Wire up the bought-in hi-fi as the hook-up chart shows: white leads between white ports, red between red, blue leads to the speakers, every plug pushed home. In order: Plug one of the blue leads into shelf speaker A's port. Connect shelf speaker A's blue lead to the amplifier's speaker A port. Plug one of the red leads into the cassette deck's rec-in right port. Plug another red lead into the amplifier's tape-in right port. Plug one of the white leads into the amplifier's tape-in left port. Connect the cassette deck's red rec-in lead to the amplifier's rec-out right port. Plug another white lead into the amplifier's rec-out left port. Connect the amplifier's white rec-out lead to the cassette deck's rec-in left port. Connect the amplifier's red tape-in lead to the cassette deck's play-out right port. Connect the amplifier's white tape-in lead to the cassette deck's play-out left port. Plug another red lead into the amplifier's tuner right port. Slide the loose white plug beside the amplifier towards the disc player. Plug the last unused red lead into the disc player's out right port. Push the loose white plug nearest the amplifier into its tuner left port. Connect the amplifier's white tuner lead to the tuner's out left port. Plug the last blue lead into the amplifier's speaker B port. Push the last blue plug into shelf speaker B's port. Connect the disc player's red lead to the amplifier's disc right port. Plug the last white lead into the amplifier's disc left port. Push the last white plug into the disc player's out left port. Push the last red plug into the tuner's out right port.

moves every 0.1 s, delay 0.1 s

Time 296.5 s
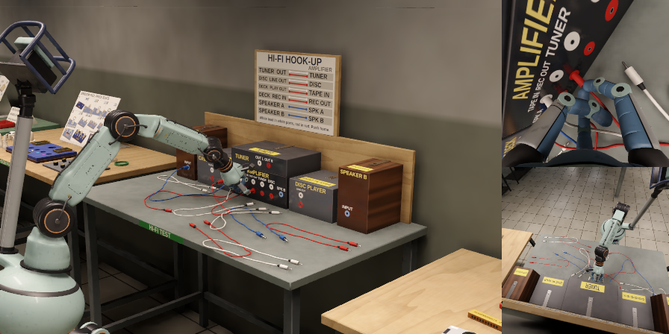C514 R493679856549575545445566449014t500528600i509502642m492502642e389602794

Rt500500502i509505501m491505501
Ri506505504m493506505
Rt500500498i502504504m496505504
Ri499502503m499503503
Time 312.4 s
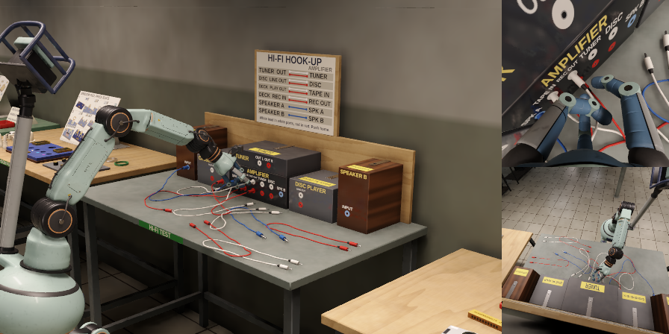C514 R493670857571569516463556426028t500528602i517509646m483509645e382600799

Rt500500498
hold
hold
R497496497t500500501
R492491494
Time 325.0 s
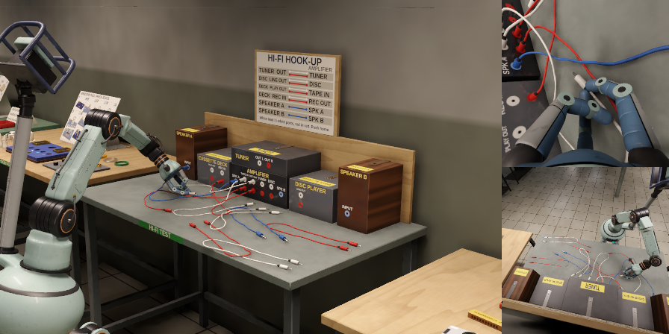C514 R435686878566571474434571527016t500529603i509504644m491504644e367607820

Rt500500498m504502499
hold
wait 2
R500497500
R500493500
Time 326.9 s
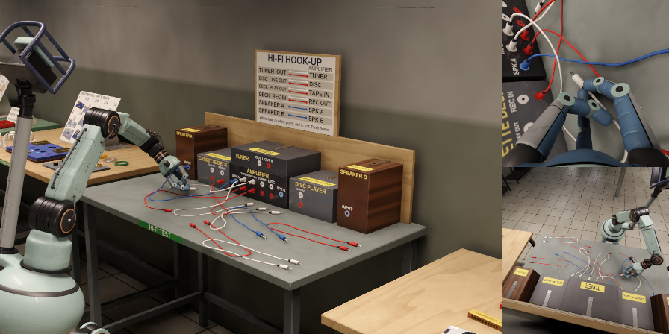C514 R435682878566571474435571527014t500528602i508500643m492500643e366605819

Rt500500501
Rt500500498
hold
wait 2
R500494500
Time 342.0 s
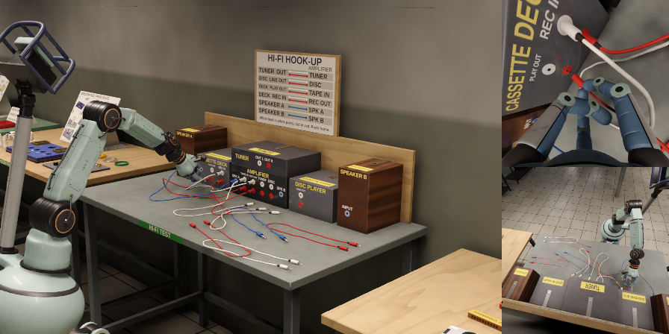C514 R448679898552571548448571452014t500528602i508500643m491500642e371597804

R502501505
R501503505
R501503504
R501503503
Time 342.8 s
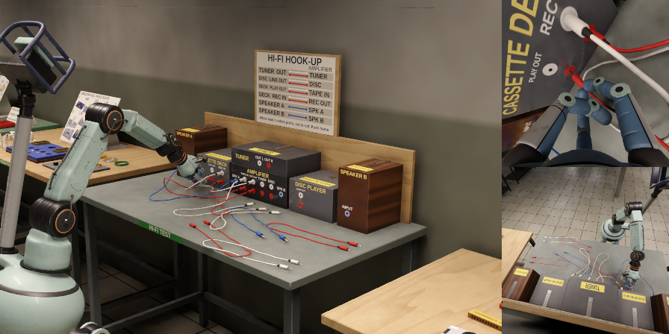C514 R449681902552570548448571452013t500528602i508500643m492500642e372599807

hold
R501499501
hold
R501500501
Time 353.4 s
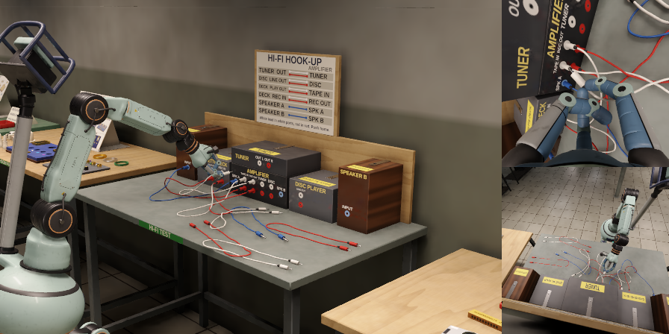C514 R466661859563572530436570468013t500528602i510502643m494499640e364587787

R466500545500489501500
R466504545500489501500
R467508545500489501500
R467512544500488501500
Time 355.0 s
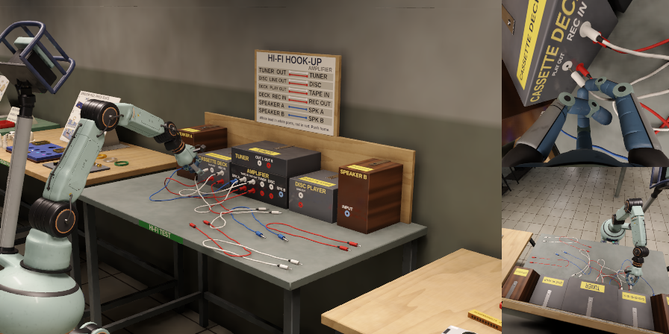C514 R446671899550574546446568449013t500528602i510502643m494499640e369595803

hold
R501500501499500501500
R503500503498500503500
R503500503497500504500
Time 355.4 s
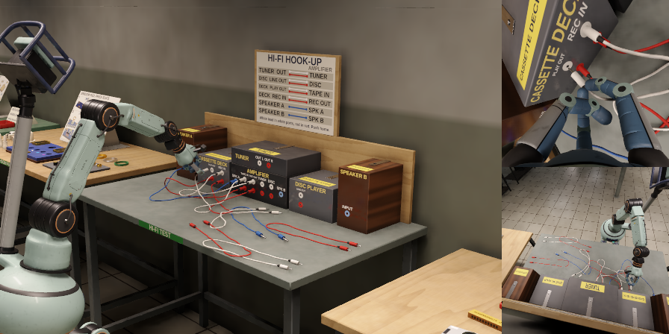C514 R447671900548575545445566449013t500528602i510502643m494499640e370596804

R502500503497500503500
R501501503
R501503504
R501503504
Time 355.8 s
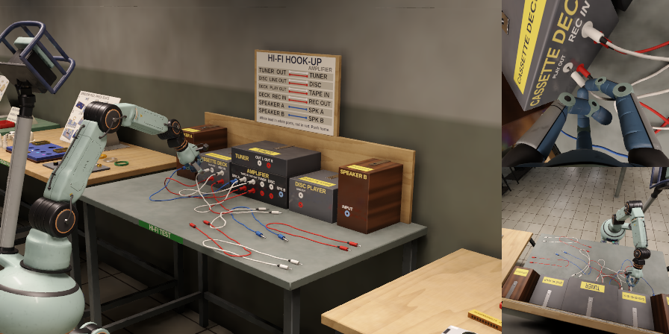C514 R447671901546578543444563447014t500528602i510502643m494499640e371598806

R500503503
R500503503
R501502503
R504498501
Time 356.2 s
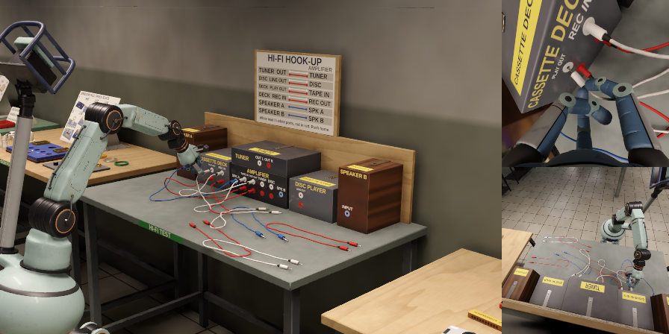C514 R448672902546578543444563447013t500528603i510502643m494499640e372599807

R505495498
R504496498
hold
hold
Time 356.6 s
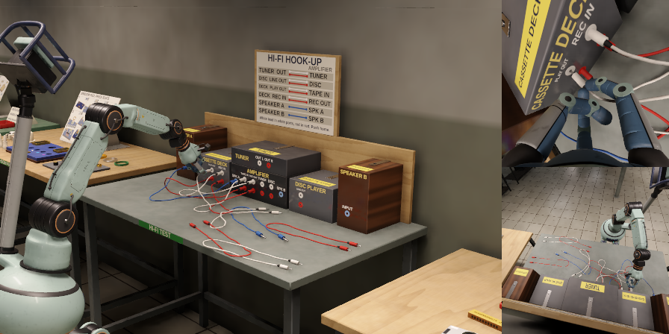C514 R449671902546578543444563447014t500528602i510503643m494500641e372599807

hold
R504499503
R507497505
R509496507501501499500
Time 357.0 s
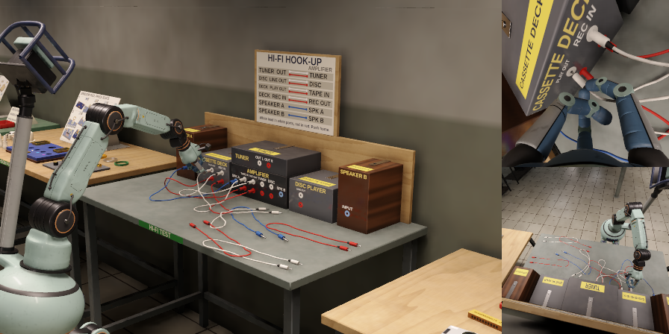C514 R450670903546578543444563447014t500528602i510504643m494502641e373600807

R509497508
R510496509t500500497i488496493m513493490
R511497509501500499500t500499497i488494493m513489490
R508499506
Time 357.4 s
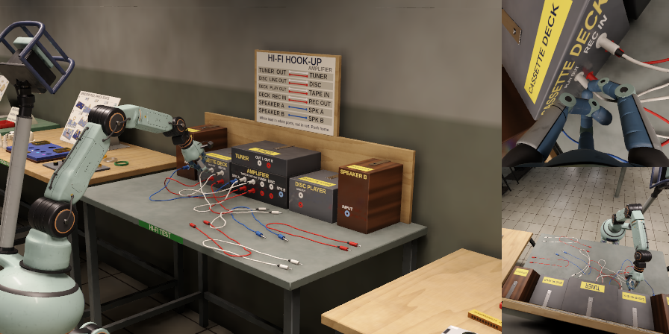C514 R452669905546577543443563447019t500528600i511509644m494509642e374602809

Ri487493493m513489491
R503502501
R499504498
R496505496
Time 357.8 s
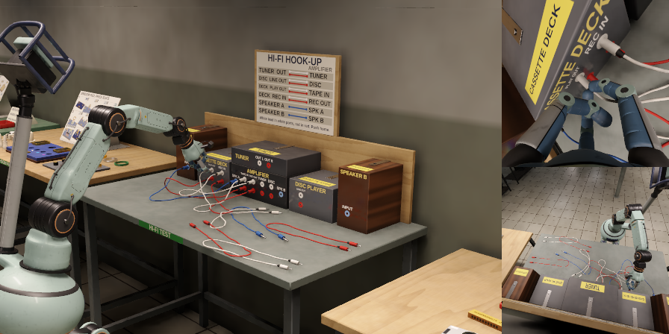C514 R452669904547577543444564448015t500527599i510506643m494506642e374601809

R495505495
R496503496t500501503i488499495m513496492
Rt500501502i489502495m513499492
Rt500500499i489504496
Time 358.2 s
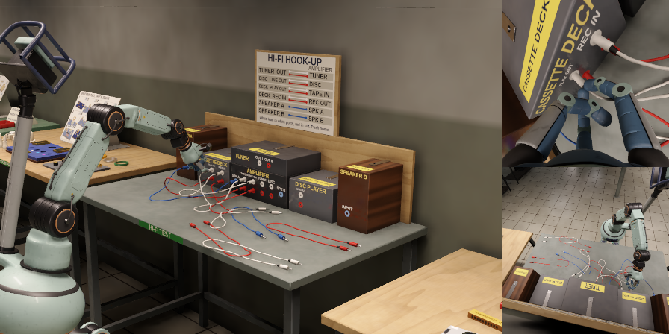C514 R451671903547576544444564448013t500528601i509501642m494500641e373600807

Ri490504496
Ri507504500m494504502
Ri507504499m493504499
Ri507504499
Rt500500501i509506501m491505501
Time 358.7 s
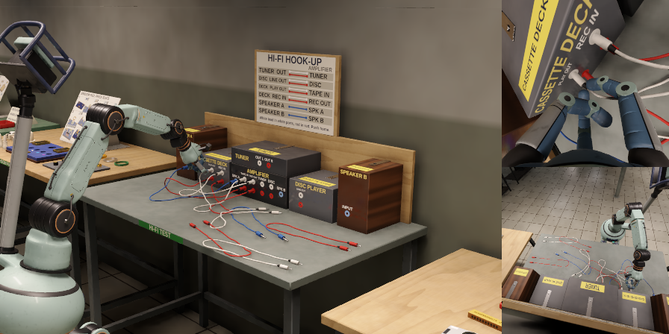C514 R450670903547577544444564448020t500528599i514504641m489503640e373599807

Rt500501502i505505504m492506505
Ri500503503m497504504
Rt500501502i497501502m500502503
Rt500500501i498500502m501501502
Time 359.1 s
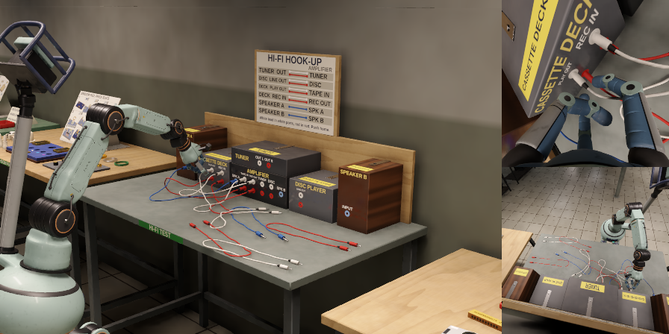C514 R450671903547577544444564448029t500528602i518509645m483509645e373599807

Rt500499499
Rt500499498
Ri499500501
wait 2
R497495497t500500501
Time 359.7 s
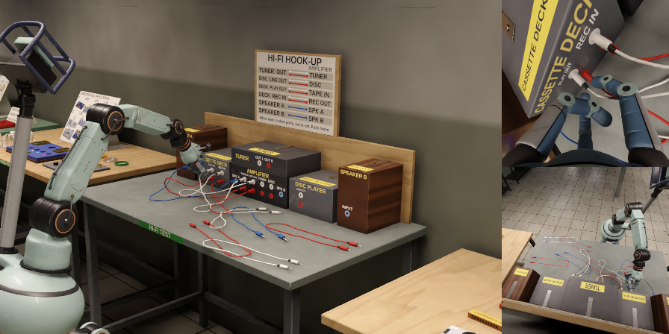C514 R450671903547577544444564448028t500528600i517509647m483509646e373599807

R493490492500501500500
R489484484499505501500t500501502
R488481478498511503500
R494487474496521506500
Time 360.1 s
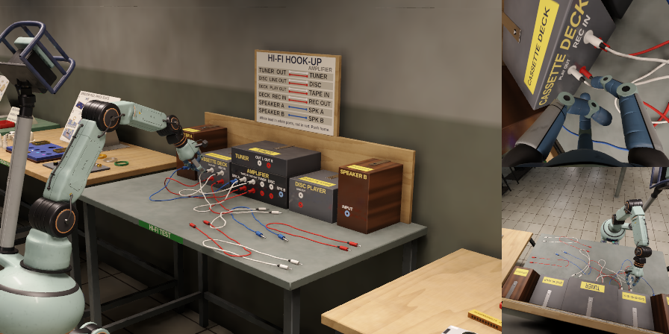C514 R446664896549578539439563452028t500528602i516509647m483509646e368595802

R502496472495530509500
R506502472495534511500
R507503472496534512500
R508504472497535512500
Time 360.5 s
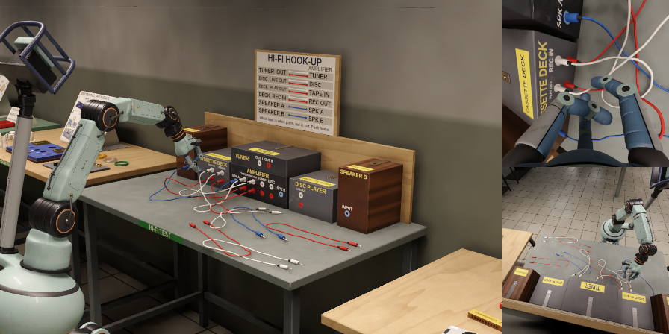C514 R448664883548587510414549484028t500529602i516509647m483509646e370597805

R508504472499534511500
R508504471500534511500
R508504470501535510500
R508504469502535508500
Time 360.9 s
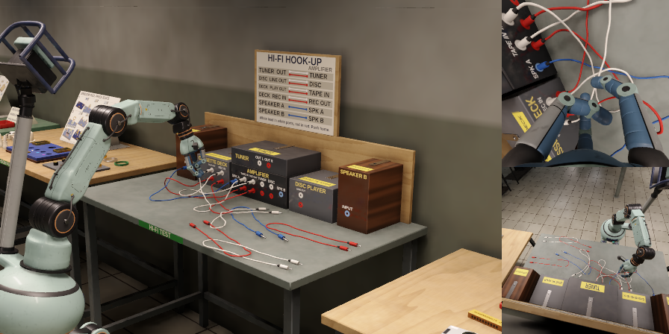C514 R451666870533594490411534530028t500529602i516509647m483509646e376602809

R507503469503535506500
R507503469503535505500
R507504469503535505500
R506503469503535503500
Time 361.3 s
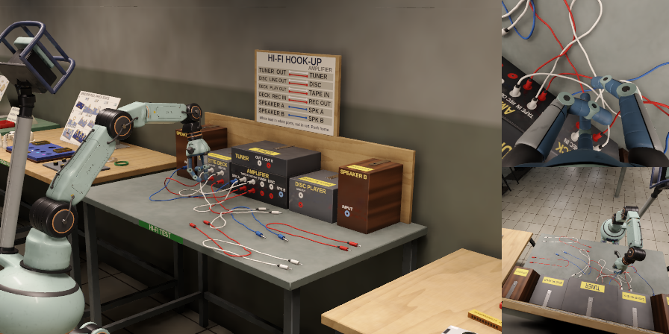C514 R453667856517597481437525574028t500529602i516509647m483509646e381604807

R506502469502535502500
R505502469502535502500
R506502469501535501500
R506501470500535500500
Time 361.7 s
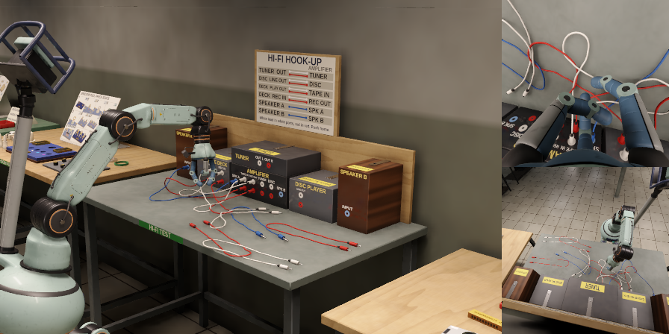C514 R455668843504598479483522596028t500529602i516509647m483509646e384604802

R505502470500535500500
R505503470499535500500
R505502470498535501500
R506503470498536502500
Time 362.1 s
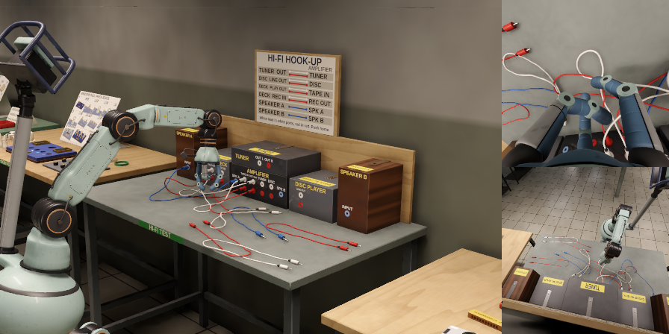C514 R457669829492597479535523591028t500529602i516509647m483509646e388604798

R506503470497535502500
R506503471496535502500
R506503471496535503500
R507504471497535505500
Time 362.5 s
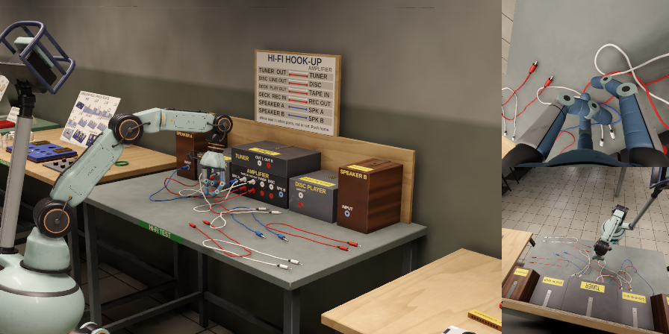C514 R459670817478596482576529559028t500529602i516509647m483509646e394606794

R507504471497534506500
R507504471497534508500
R507504471498534509500
R508505470499534509500
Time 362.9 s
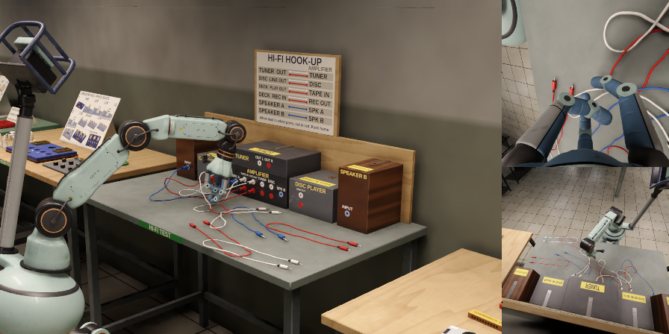C514 R462671804461592495591540513028t500529602i516509647m483509646e402611787

R508505470500533510500
R507506470501533511500
R507506470503533511500
R507506469505533511500
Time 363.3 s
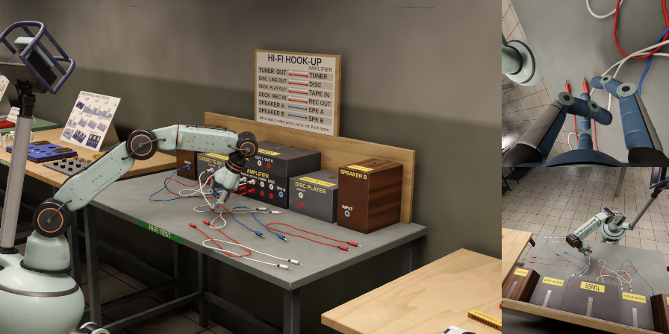C514 R465673792450584520578554469028t500529602i516509647m483509646e410616776

R506506469506532511500
R505506471507531510500
R505505475507527508500
R504503481505520505500
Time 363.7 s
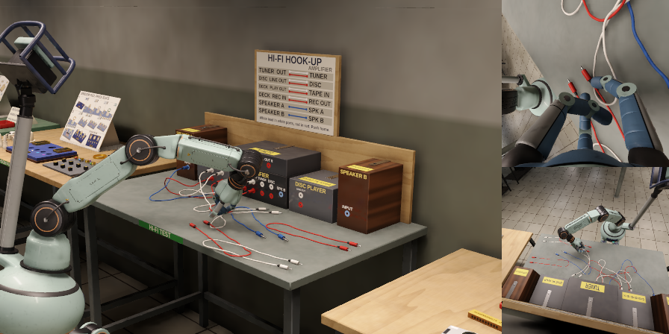C514 R467675780454573550549568445028t500529602i516509647m483509646e411617763

R502502489503512502500
R500501495502505501500
hold
hold
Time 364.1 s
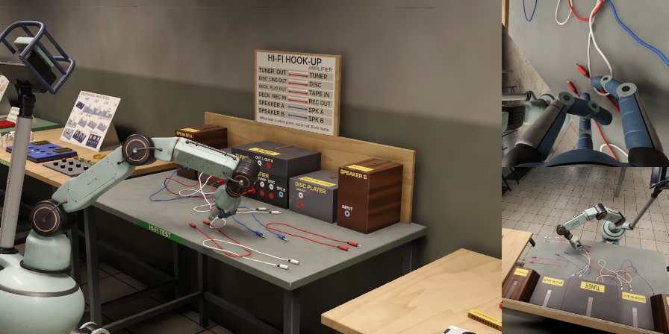C514 R468676777459570558541571443028t500529602i516509647m483509646e411616760

hold
R497502504
R493504509
R487507517499501499500
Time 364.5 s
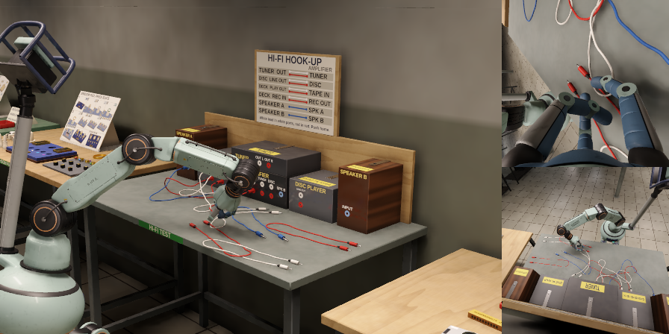C514 R467677779459570558541571443028t500529602i516509647m483509646e410615761

R483510522
R482511523
R483513521500501500500
R489513514
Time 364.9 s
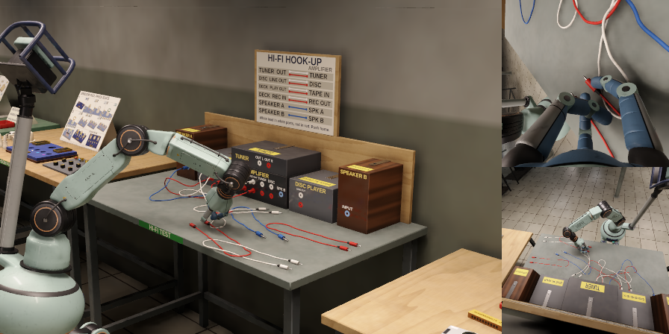C514 R459682789460571558541570442028t500529602i516509647m483509646e404608767

R496512506
R501509499
R504506494
R506505491i501506501m500504502
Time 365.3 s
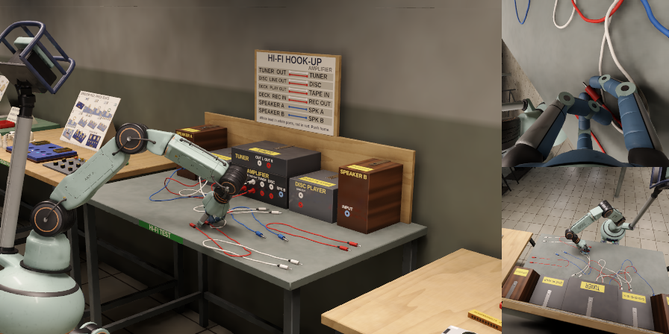C514 R459685789460571558541570442026t500529602i516505646m484505645e404609767

R507504489i502511501m500509503
R508503489i502517502m499514504
R507503491i505518503m497517504
R504504494i507519504m494519504
